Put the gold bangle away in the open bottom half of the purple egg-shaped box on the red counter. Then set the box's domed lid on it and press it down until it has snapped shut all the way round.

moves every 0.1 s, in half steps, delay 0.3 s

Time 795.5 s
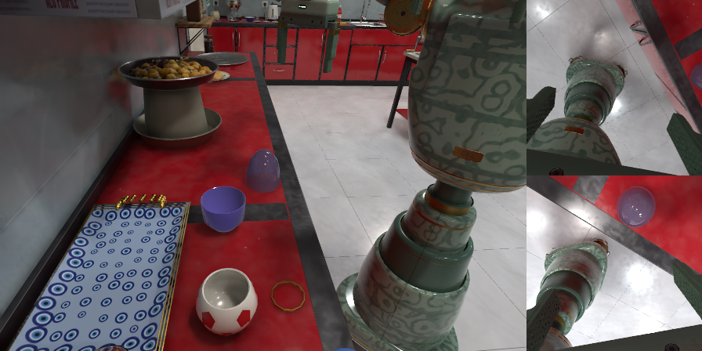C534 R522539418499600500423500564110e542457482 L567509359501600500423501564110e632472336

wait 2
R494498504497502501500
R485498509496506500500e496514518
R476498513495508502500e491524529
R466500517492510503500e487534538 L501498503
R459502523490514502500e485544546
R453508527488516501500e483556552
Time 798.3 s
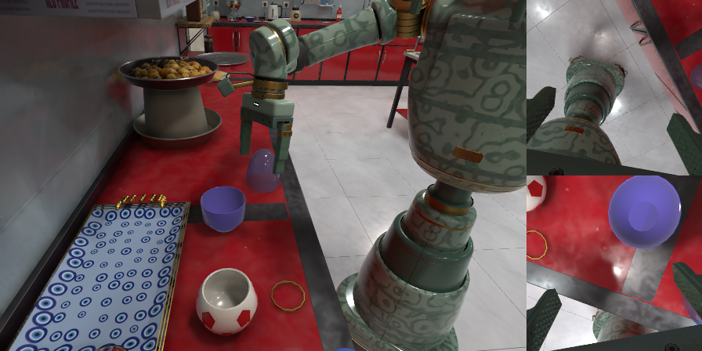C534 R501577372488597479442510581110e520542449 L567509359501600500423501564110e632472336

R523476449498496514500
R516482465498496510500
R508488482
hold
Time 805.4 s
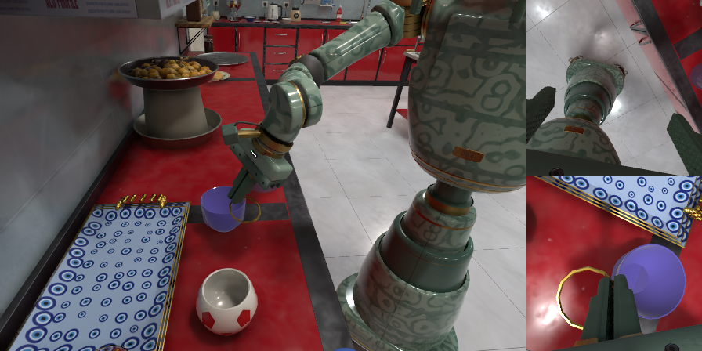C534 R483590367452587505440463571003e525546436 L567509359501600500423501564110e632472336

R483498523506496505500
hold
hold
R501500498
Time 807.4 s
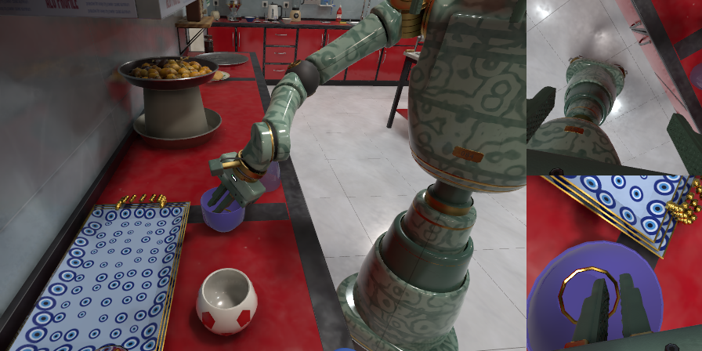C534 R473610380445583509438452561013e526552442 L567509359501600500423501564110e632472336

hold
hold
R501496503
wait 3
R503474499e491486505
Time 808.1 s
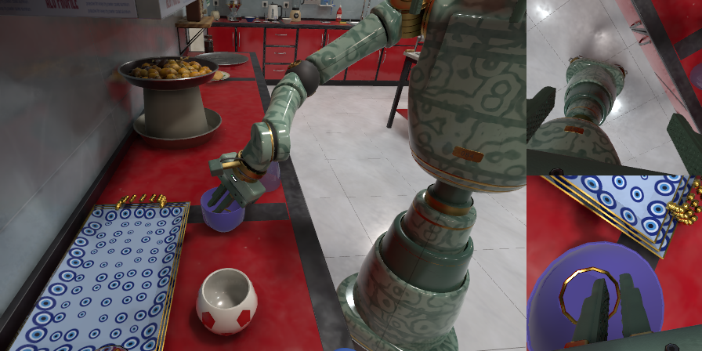C534 R473610380445583509438452562013e526552442 L567509359501600500423501564110e632472336

R502446501
R501418507
R509408515497500497523
R528434544493500486500
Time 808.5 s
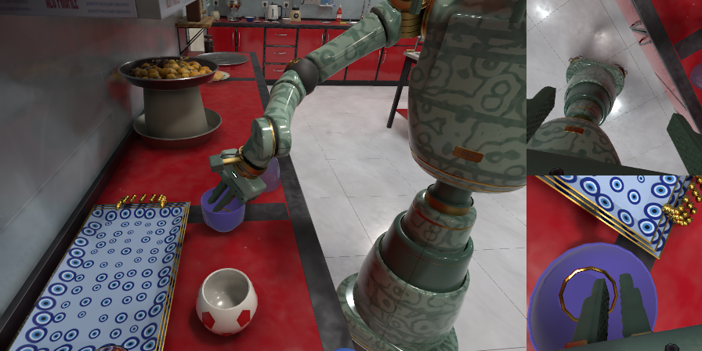C534 R473604380445583509437452562013e525550443 L567509359501600500423501564110e632472336

R548470573490500478540
R560496589488498473523
R565508594487498470524
R567512595487498470500
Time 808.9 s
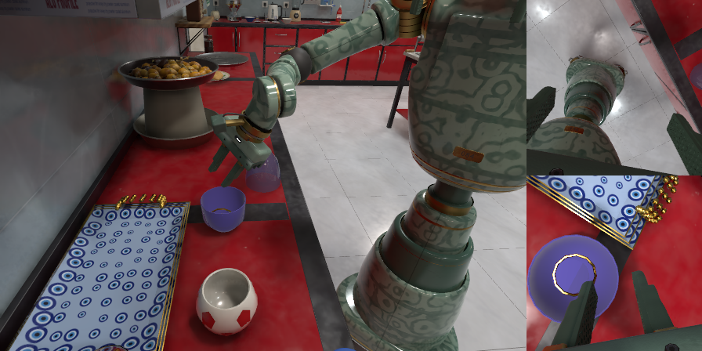C534 R479591388453588505433461563057e521545456 L567509359501600500423501564110e632472336

R567512595487498470520
R564510591487498470500
R560508585487498470509
R550506567491498476500
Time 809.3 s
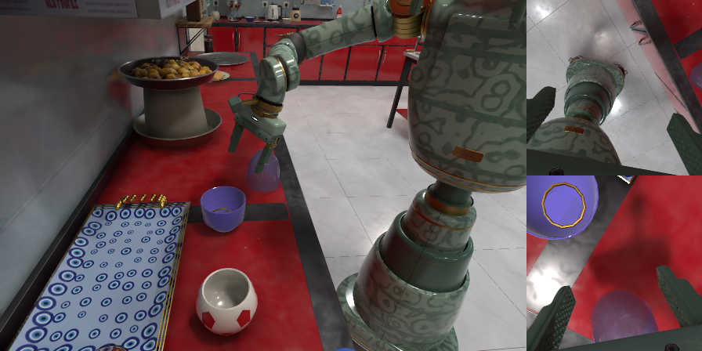C534 R493592408471596495426482565102e522537482 L567509359501600500423501564110e632472336

R534504546494500484500
R518502524
R505500509499500497500
hold
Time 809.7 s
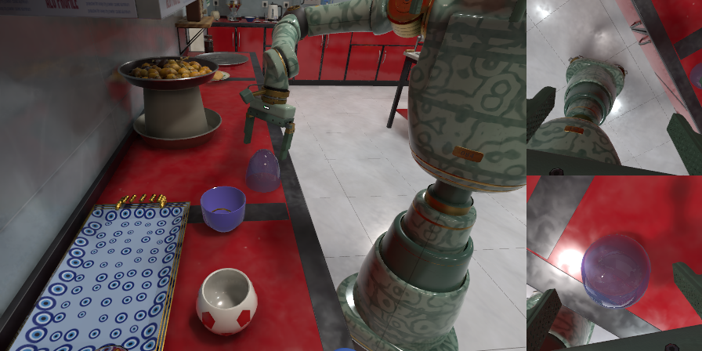C534 R503594422487598487424498564110e526523498 L567509360501600500423501564110e632472336

hold
R502500501
hold
hold
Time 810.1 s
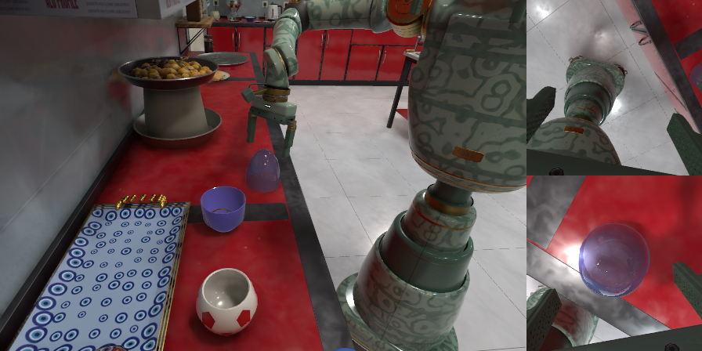C534 R504594424488598487424500564110e526521499 L567509359501600500423501564110e632472336

R502502501
hold
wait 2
R497518497
R495538491499500497500
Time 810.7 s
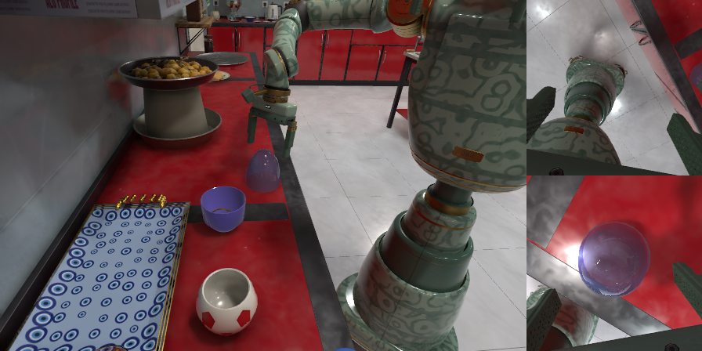C534 R504594424488598487424500564110e526521499 L567509359501600500423501564110e632472336

R493550490
R493550490
R494548493
R496544494499500502497
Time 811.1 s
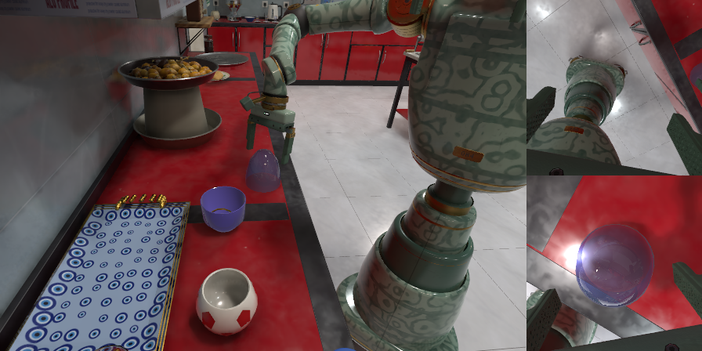C534 R503601422490599486424501564110e526526497 L567509359501600500423501564110e632472336

R498540495
R498534495500500500497
R499520497
hold
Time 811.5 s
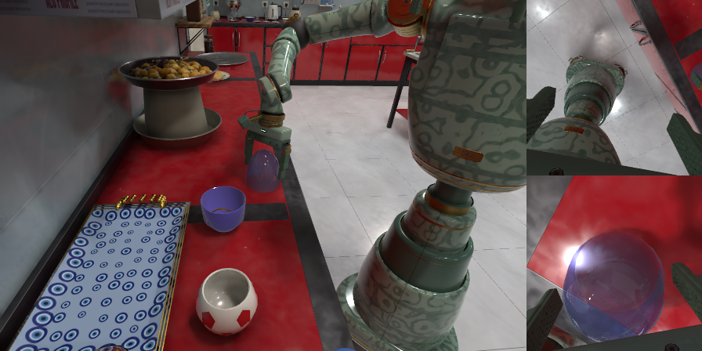C534 R502611421489598486423501564107e526533494 L567509359501600500423501564110e632472336

hold
R500498500500500500497
R500498500500500500496
hold
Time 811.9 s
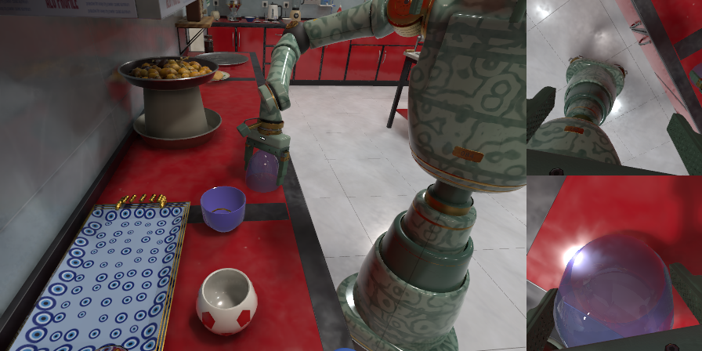C534 R502614421490599486423501564105e526535493 L567509359501600500423501564110e632472336

R502498501499500502497
hold
R500500500500500500497
hold
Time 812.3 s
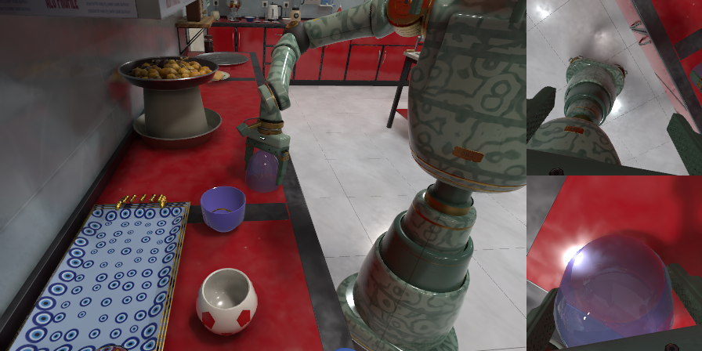C534 R501614420489598486423501564098e526535493 L567509359501600500423501564110e632472336

R500498500500500500497
hold
hold
hold
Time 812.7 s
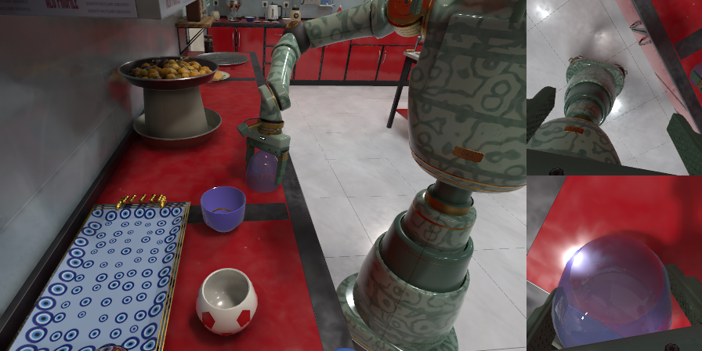C534 R501614420489598486423501564093e526535493 L567509359501600500423501564110e632472336

R502500501500500500497
R502500501500500500496
R500500500500500500509
R500498500500500500509
hold
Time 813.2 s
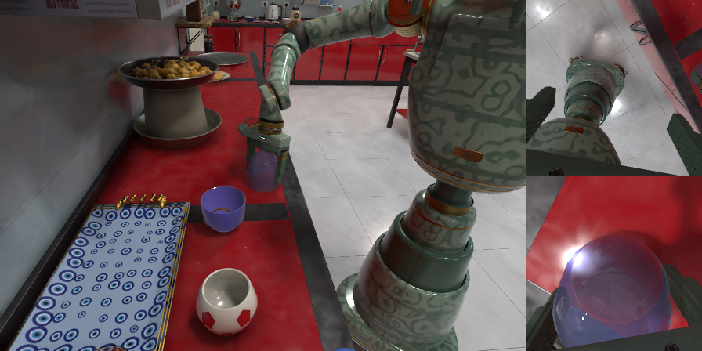C534 R501614421489598486423501564090e526535493 L567509359501600500423501564110e632472336

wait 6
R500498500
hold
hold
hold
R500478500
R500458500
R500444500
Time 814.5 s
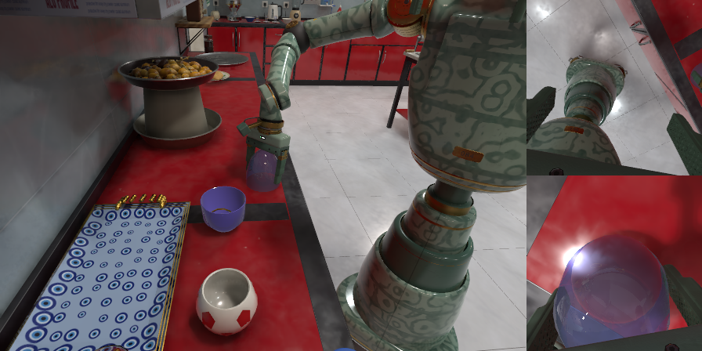C534 R501614421489598486423501564090e526535493 L567509359501600500423501564110e632472336

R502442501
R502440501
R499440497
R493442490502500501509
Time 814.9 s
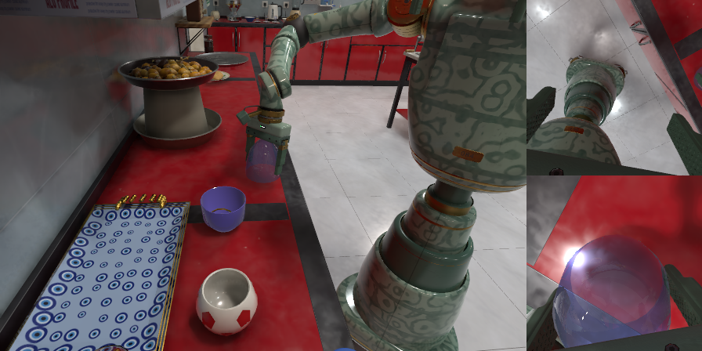C534 R501603420489598486423500564092e526529495 L567509359501600500423501564110e632472336

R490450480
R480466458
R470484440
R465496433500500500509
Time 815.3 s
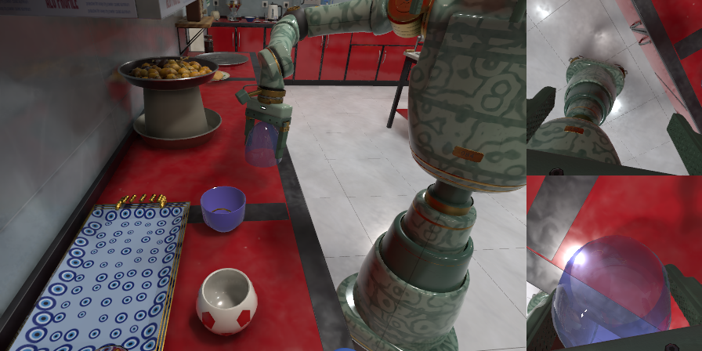C534 R500591418489598487424500564093e525526494 L567509359501600500423501564110e632472336

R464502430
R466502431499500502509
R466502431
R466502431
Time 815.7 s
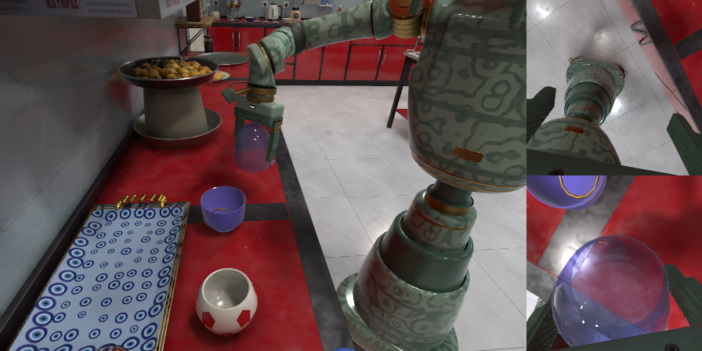C534 R493589405490599487424501564093e521537480 L567509359501600500423501564110e632472336

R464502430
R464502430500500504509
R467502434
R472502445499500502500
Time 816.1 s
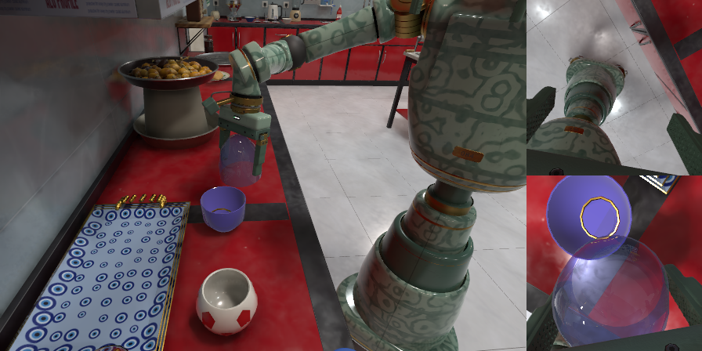C534 R485590390490599487424501564092e520542462 L567509359501600500423501564110e632472336

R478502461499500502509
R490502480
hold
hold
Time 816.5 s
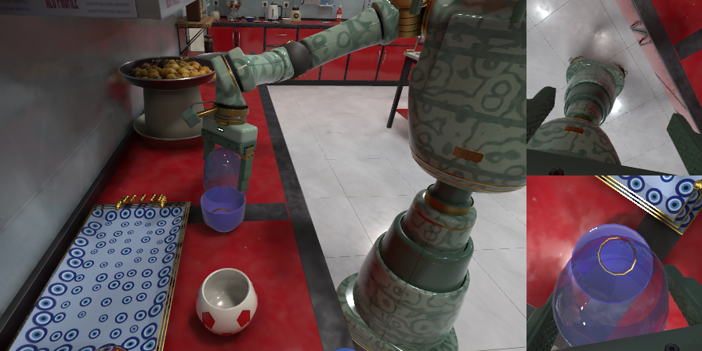C534 R479590378489599487423500564091e520542447 L567509359501600500423501564110e632472336

hold
hold
R500504500
R500508500
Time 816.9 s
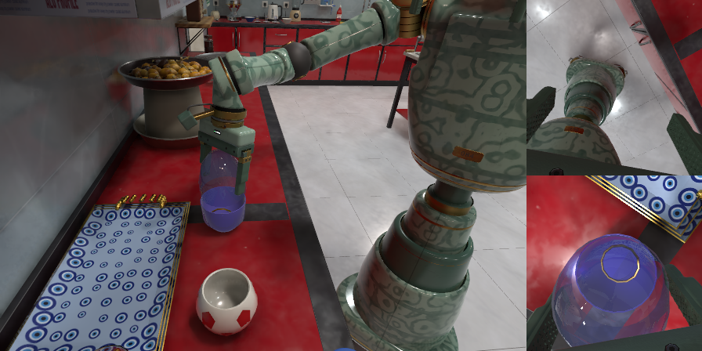C534 R479590377489599487423500564092e520542447 L567509359501600500423501564110e632472336

R502510501
R502510501
R502508501
R502508501
R500508500
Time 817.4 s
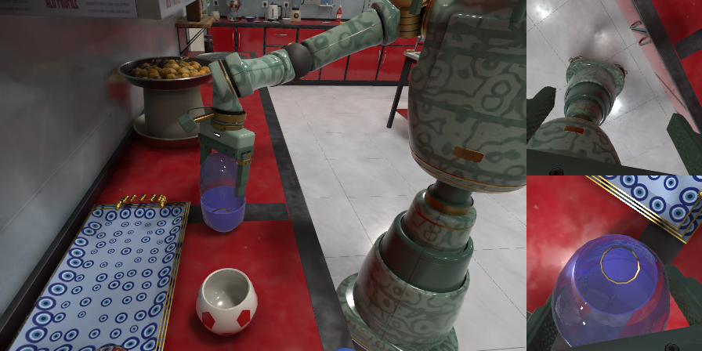C534 R479592377489599487423500564092e521543447 L567509359501600500423501564110e632472336

R500508500
R502508501
R502508501
R500508500
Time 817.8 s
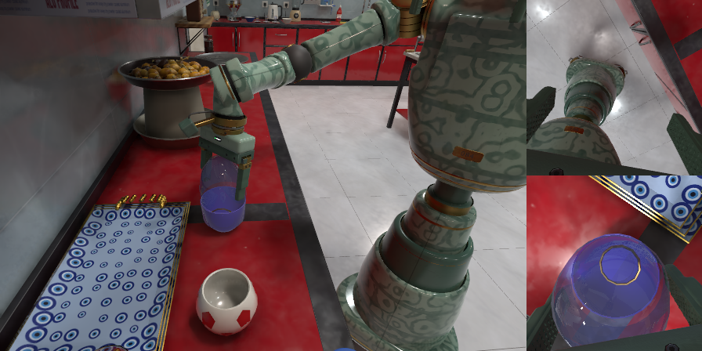C534 R479594377489599487423500564092e521544446 L567509359501600500423501564110e632472336

R500508500
R502512501
R502516501
R502518501500500500509
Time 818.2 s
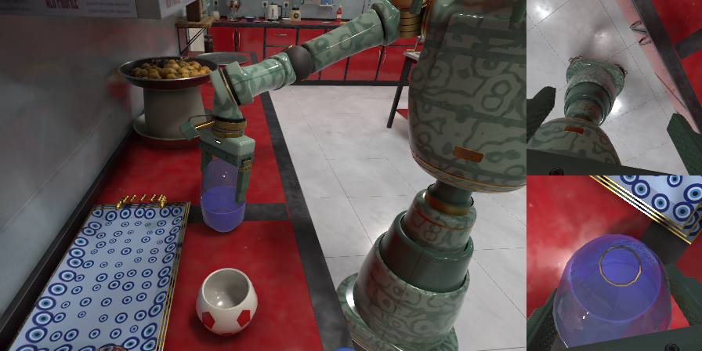C534 R479596377489598487423500564093e521544446 L567509359501600500423501564110e632472336

R502520501
R502524501
R502526501
R502530501
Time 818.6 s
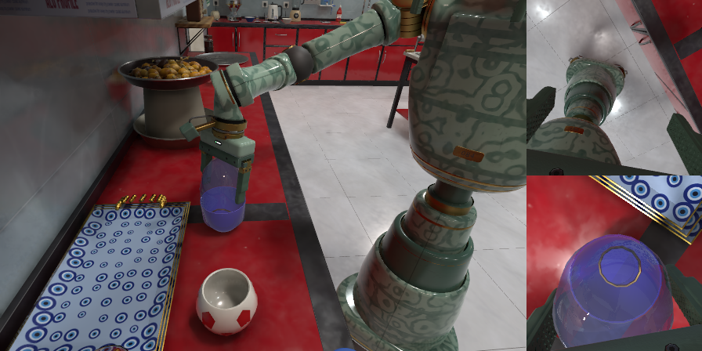C534 R479596377488598487423499564093e522545446 L567509360500600500423501564110e632472336

R502534501
R500536500
R496502498500500500500
R498502499501500498500
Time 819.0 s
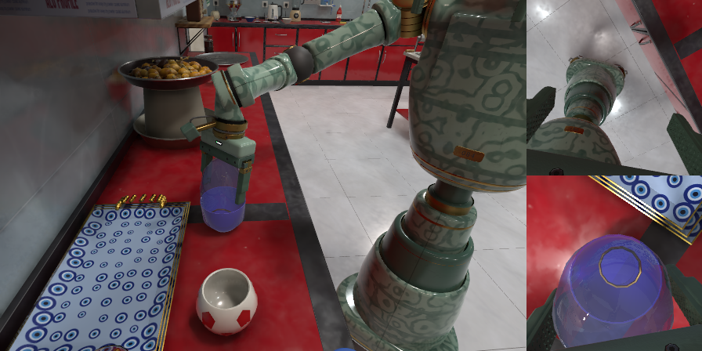C534 R479596377487598487424499564093e522545446 L568509360500600500423501564110e632472336

R498504499
hold
hold
L500500500
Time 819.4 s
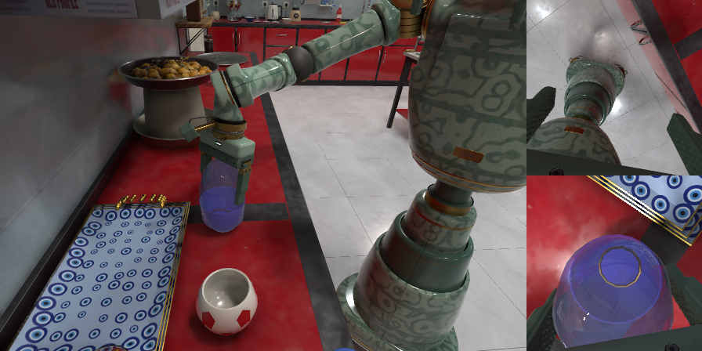C534 R478596377489599487423499564093e522545446 L567509359501600500423501564110e632472336

R500500500500500500500
hold
hold
hold
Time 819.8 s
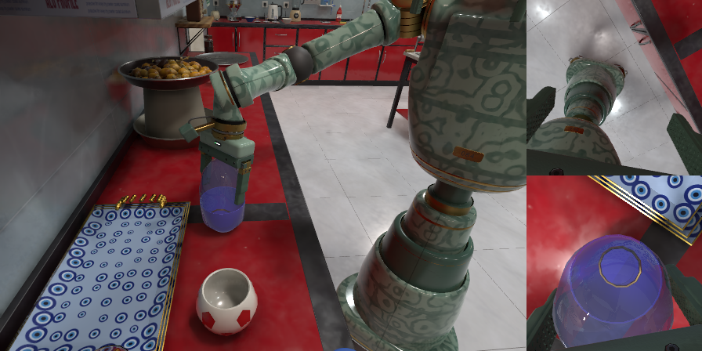C534 R479596377488598487424499564093e522545446 L567509359501600500423501564110e632472336

R500500500500500500517
hold
hold
R505484504
R510464511
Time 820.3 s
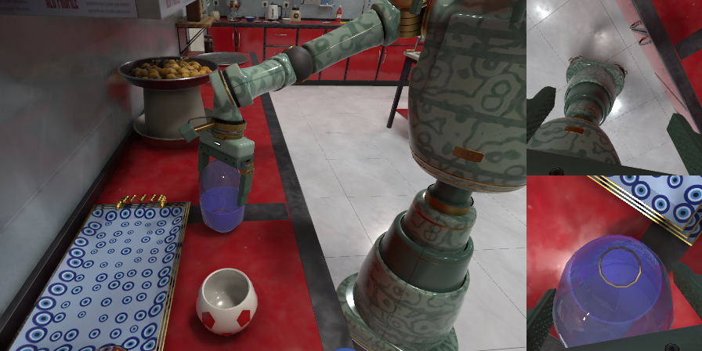C534 R479596377488598487424499564110e522545446 L567509359501600500423501564110e632472336

R516436518
R521412525
R531410538
R542420552
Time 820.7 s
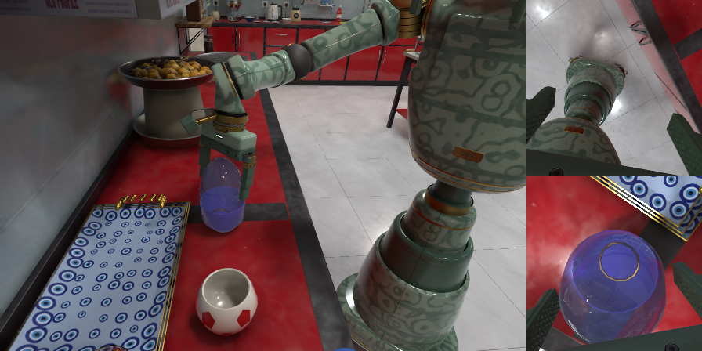C534 R480589379488598487424499565110e520542450 L567509359501600500423501564110e632472336

R552438564
R558456571
R552472564502500496500
R540480547
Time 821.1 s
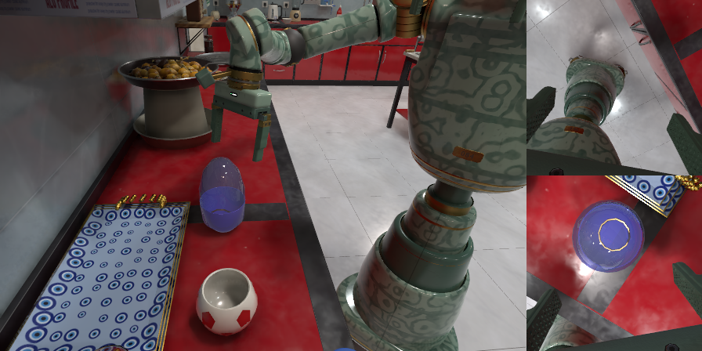C534 R489572389487598486424499565110e517534463 L567509359501600500423501564110e632472336

R523490526
hold
hold
hold
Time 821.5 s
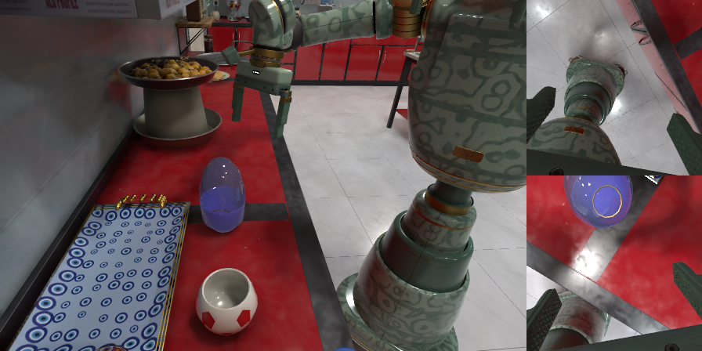C534 R497567399488598487424499565110e518529475 L567509359501600500423501564110e632472336

R502498501
hold
hold
hold
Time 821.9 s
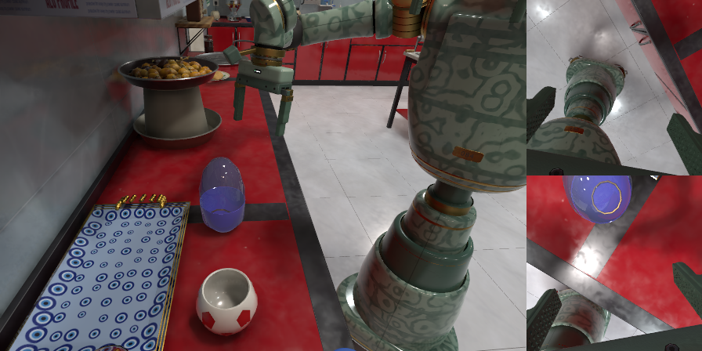C534 R497567399489599487424500565110e518529475 L567509359501600500423501564110e632472336

hold
hold
hold
hold
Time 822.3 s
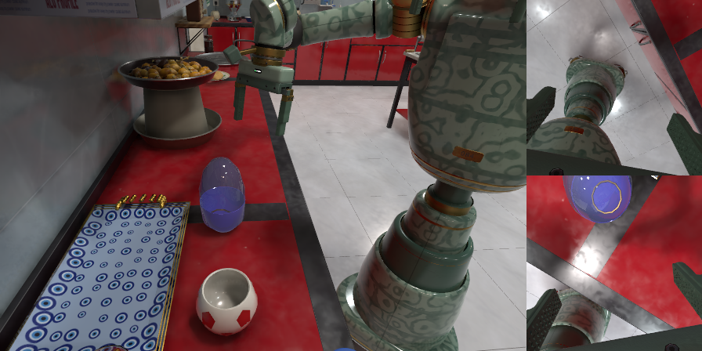C534 R498567399489599487424500565110e518529475 L567509359501600500423501564110e632472336

hold
hold
hold
hold
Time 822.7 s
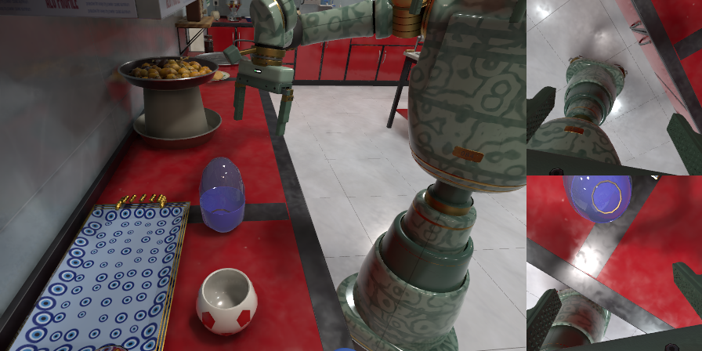C534 R498567399489599487424500565110e518529475 L567509359501600500423501564110e632472336

done
